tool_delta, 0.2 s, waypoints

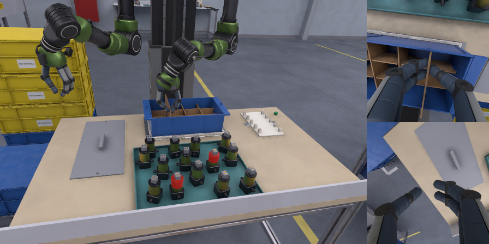R -409 339 737, 0 100 0, 96 0 -26, 21, tips 0 -20 146, 12 18 146, -12 18 146. L -32 438 825, 8 100 1, -97 8 -23, 0, tips 0 9 145, 12 -6 146, -12 -7 146. Base. Camera 561, 3 52 86, 100 -5 0

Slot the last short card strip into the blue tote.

R500500500500500500501t500499499i500500501m500500501 L500501510t500489495i500510495m500509496 B500500500
